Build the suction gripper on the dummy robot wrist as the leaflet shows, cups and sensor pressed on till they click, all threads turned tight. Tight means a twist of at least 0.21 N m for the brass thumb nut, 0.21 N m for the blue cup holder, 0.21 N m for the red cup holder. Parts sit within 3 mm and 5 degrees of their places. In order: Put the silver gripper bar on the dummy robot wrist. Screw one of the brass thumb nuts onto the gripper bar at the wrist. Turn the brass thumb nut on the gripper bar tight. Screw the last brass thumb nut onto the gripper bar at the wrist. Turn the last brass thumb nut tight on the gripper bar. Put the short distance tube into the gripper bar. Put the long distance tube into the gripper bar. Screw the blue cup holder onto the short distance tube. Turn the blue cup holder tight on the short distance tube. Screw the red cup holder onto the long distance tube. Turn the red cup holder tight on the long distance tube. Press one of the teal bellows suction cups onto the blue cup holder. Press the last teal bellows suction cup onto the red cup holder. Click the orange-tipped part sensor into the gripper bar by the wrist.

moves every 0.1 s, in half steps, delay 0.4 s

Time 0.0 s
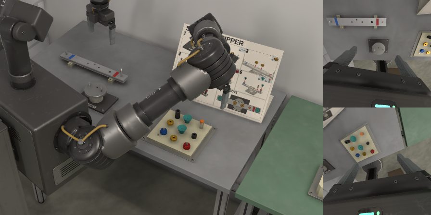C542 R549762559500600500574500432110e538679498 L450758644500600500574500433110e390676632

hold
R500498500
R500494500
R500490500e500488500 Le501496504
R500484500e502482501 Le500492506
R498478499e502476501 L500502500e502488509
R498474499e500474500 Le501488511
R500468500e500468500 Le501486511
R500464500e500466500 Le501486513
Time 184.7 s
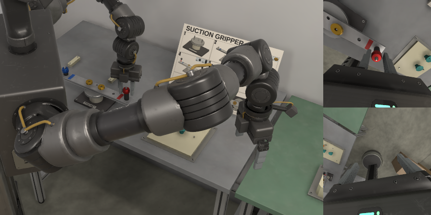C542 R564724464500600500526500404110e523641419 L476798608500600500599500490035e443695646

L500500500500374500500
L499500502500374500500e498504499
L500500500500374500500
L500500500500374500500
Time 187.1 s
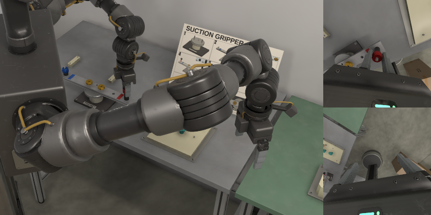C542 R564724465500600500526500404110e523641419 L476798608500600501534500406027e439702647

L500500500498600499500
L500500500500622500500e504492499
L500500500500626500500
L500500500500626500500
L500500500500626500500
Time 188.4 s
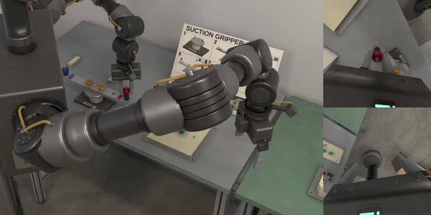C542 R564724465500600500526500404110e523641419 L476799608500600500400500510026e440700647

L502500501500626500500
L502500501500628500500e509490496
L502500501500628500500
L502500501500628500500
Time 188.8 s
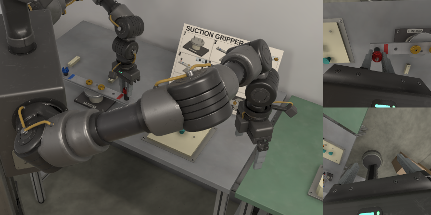C542 R564724464500600500526500404110e523641419 L476799608500600500437500577026e441698647

L502500499500628500500
L502500499500626500500e509492496
L500500500500630500500
L499498502500630500500
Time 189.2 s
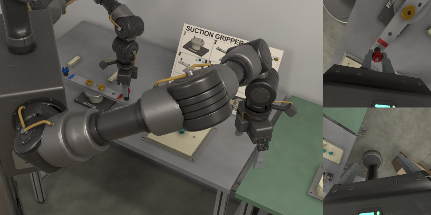C542 R564724464500600500526500404110e523641419 L476799608500600500532500595026e442697647

L499498502500628500500
L501500502500620500500e504492499
L502500501498578499500
L501500498500534500500
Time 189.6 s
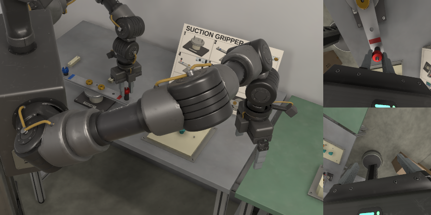C542 R564724464500600500526500404110e523641419 L476799608500600500594500534028e443696647

L501500498500508500500
hold
hold
L501500498500502500511
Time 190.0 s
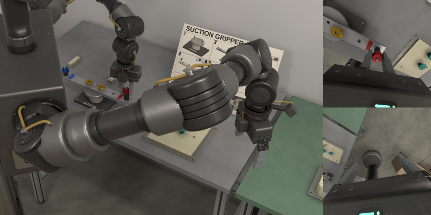C542 R564724465500600500526500404110e523641419 L476799608500600500595500469027e443695646

hold
hold
hold
hold
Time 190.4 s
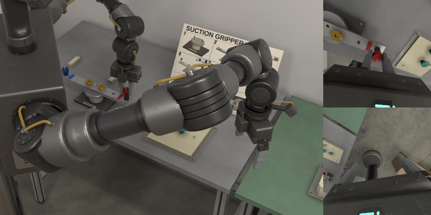C542 R564724465500600500526500404110e523641419 L476799608500600500595500468027e443695646

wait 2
L499476502
L502452501
L510440493
L520442487
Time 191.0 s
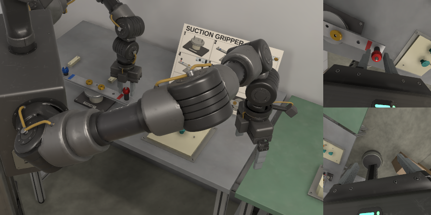C542 R564724465500600500526500404110e523641419 L476799608500600500594500467038e444695646

L527460485
L534482483499498502508
L544500477
L556508470e563496470
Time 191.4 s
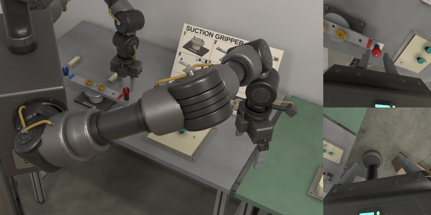C542 R564724465500600500526500404110e523641419 L477791608500600500594500467038e442690647

L573518460
L590524453501498498500
L600530447
L603532446500498500500
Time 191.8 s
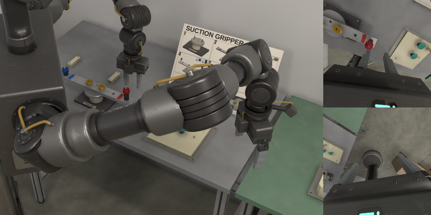C542 R564724465500600500526500404110e523641419 L485786603500600500595500468046e453687642

L603536444500498500500
L600534447
L590530453501498498500
L578528458
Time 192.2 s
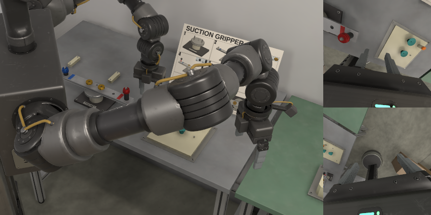C542 R564724464500600500526500404110e523641419 L504791593500600500595500469046e471691630

L559532469
L539538478
L522540489
L507536498
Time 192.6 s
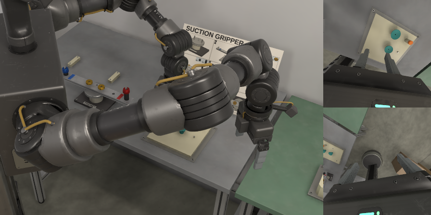C542 R564724465500600500526500404110e523641419 L523798583499600500595501470046e485697614

L501524502
hold
L500502500
hold
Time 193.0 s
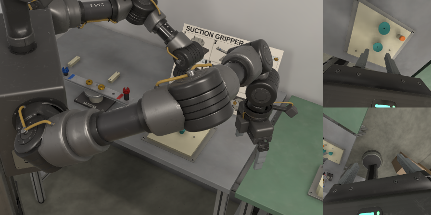C542 R564724464500600500526500404110e523641419 L531805578499600500595501470046e488702607

hold
hold
hold
L499514502
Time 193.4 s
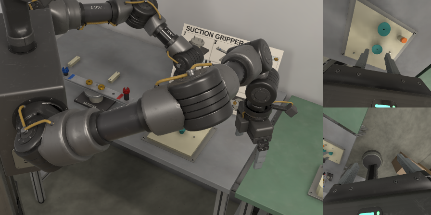C542 R564724465500600500526500404110e523641419 L531808579500600500595500470046e489704606

L500528500
L500536500
L500534500
L500528500
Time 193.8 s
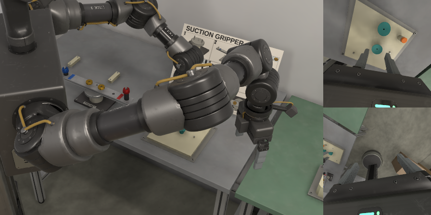C542 R564724465500600500526500404110e523641419 L531809579500600500595500470046e489705606

L498522499
L498512499
hold
hold
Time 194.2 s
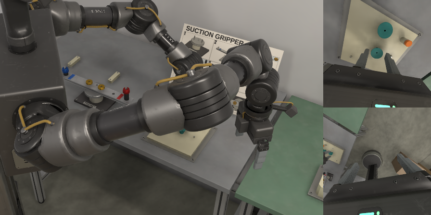C542 R564724464500600500526500404110e523641419 L531815579500600500595500470046e489709604

L500500500500500500478
hold
hold
hold
hold
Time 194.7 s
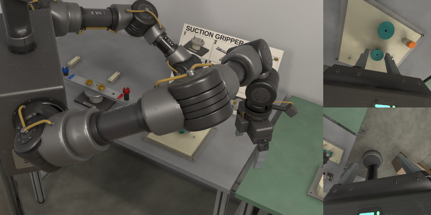C542 R564724465500600500526500404110e523641419 L531818578500600500595500470046e489711603

hold
hold
hold
L499474502
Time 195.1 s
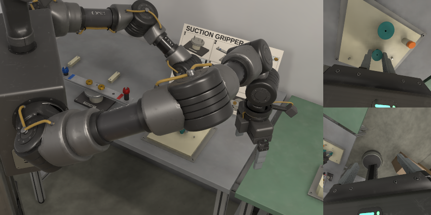C542 R564724465500600500526500404110e523641419 L531818579500600500595500470028e489711603

L496448505500498500500
L484432518500492500500
L463434535500488500500
L441442562500480500500
L425452581500474500500
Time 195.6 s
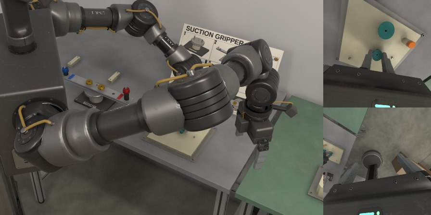C542 R564724465500600500526500404110e523641419 L531816579500600500595500470026e489710604

L419460589499470502500
L414460590499470502500
L413460588500472500500e404466581
L412460585500472500500e398466575
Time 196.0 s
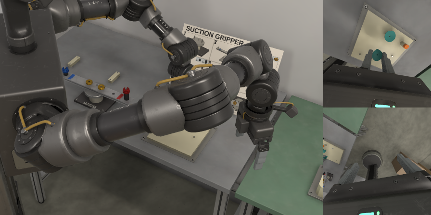C542 R564724464500600500526500404110e523641419 L522802588500600501598500481026e479699621

L409462580499472502500e394472566
L409466572499474502500e397478556
L420472554499480502500
L434482535499486502500
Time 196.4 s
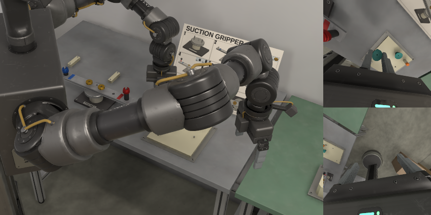C542 R564724465500600500526500404110e523641419 L505793607501600500600499502026e459692638

L444486524500490500500
L445488518500490500500
L425488523500488500500
L402488531499486502500
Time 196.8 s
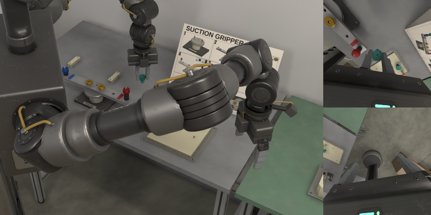C542 R564723465500600500526500404110e523641419 L489787619500600500599500517026e444689646

L381490537499484502500
L375494538500482500500
L375496538500480500500
L375496538502480501500
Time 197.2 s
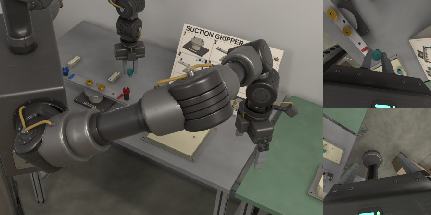C542 R565724464500600500526500404110e523641419 L477785624501600500597500525026e429688651

L380496535502482501500
L381496533499482502500
L387496533499482502500e377502457
L400498530500484500500e401480460
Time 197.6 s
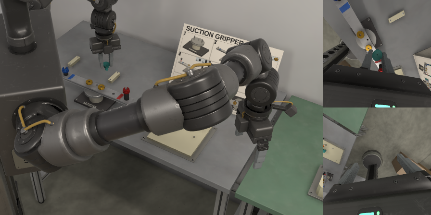C542 R564723465500600500526500404110e523641419 L448783633501600500592500539026e393691652

L416500526500488500500e424468466
L434502521499490502500e446470470
L454510516502492501500
L468522510
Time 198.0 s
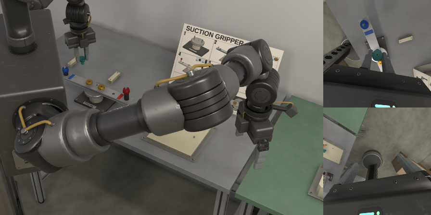C542 R564724464500600500526500404110e523641419 L427782639500600500587500549026e371693646

L482530505500498500500
L493530504
L498520501
L500510500
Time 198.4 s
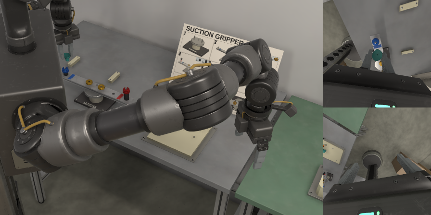C542 R564724464500600500526500404110e523641419 L413783644500600500583500555026e359687640

L501504498
hold
hold
hold
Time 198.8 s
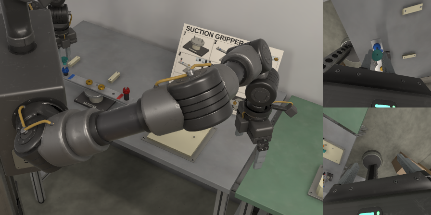C542 R564724465500600500526500404110e523641419 L410789645500600500583500556028e359688640

hold
hold
L500506500
L500512500
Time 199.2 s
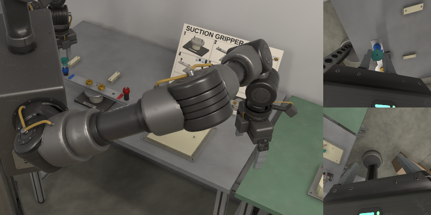C542 R564724464500600500526500404110e523641419 L410789645500600500583500556032e359688640

L500518500
L499522502
L498526501
L500524500
L500518500
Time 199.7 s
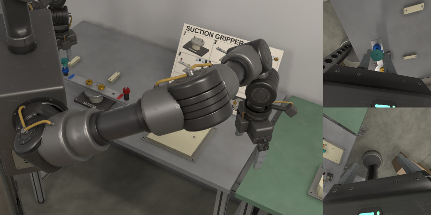C542 R564724465500600500526500404110e523641419 L410791645500600500583500556033e360688640

hold
hold
hold
L500512500
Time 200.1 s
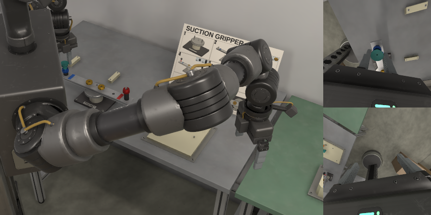C542 R564724464500600500526500404110e523641419 L410794645500600500583501556034e362688641

L500506500
L500500500
L500494500
hold
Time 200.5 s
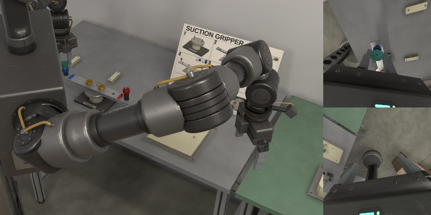C542 R564724464500600500526500404110e523641419 L410794645500600500583500556034e362688641

hold
hold
hold
hold
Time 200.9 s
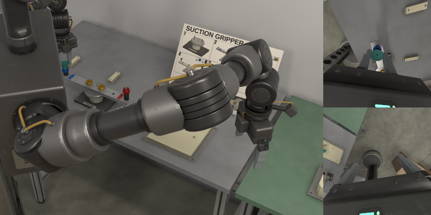C542 R564724465500600500526500404110e523641419 L410794645500600500583500556034e361688641

L500494500500500500512
hold
hold
L501498498
hold
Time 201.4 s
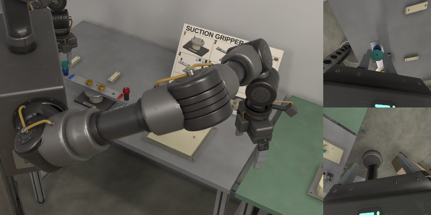C542 R564724465500600500526500404110e523641419 L410794645500600500583500556034e361688641

hold
hold
L501476498e486504490
L505452497
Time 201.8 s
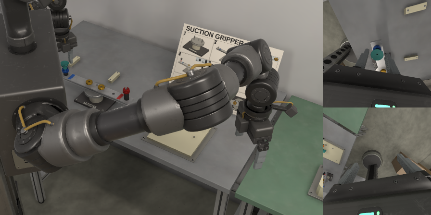C542 R564724464500600500526500404110e523641419 L410793645500600500583500556046e361688641

L524446490
L545458479
L577478470
L602494462
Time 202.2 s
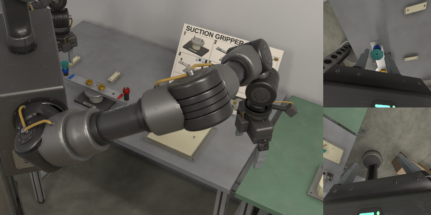C542 R564724465500600500526500404110e523641419 L411792645500600500583500556046e360688641

L616504456
L619506453
L619504453
L615504451
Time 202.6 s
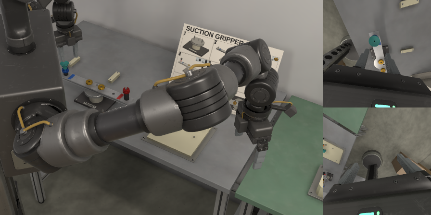C542 R564723464500600500526500404110e523641419 L422783640500600500583500556046e371689646

L615502451
L617504452e643510501
L619504453
L619504453e638498481
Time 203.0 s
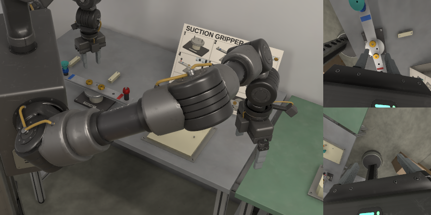C542 R564724465500600500526500404110e523641419 L443784632500600500583500556046e392692652

L617506452e633496471
L617510454e627496463
L615518453
L612526455
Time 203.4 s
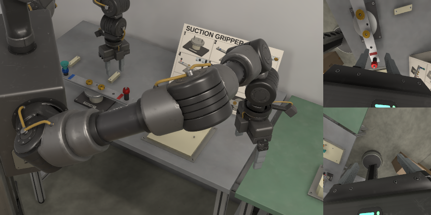C542 R564724465500600500526500404110e523641419 L467785622500600500583500556046e421694652

L615530453
L612532455
L612534455
L611534454
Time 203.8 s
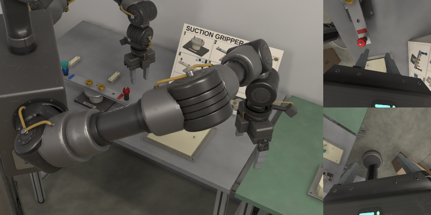C542 R564724464500600500526500404110e523641419 L491787612499600500583501556046e447695645

L603530458
L591530463
L568534473
L546538484
